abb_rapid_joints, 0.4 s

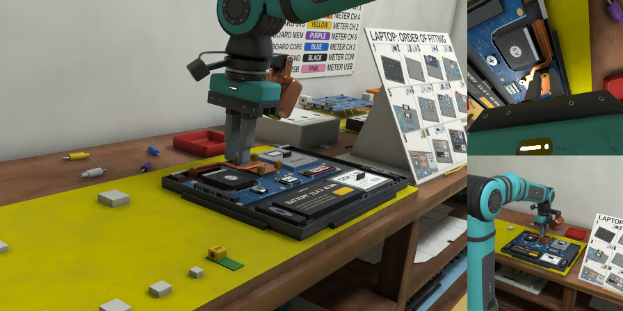R joints 11 0 111 0 69 100, 625 -114 856, 0 0 -100, 93 -37 0, 17. Camera 317 675 1086, 36 -90 -27, -91 -39 10
MoveAbsJ [11.5,-0.1,110.9,0.0,68.9,100.0], vmax, fine, tool0;
g_MoveTo 17.1;

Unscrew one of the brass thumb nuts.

MoveAbsJ [11.5,-0.1,111.0,0.1,69.0,98.0], vmax, fine, tool0;
g_MoveTo 0.1;
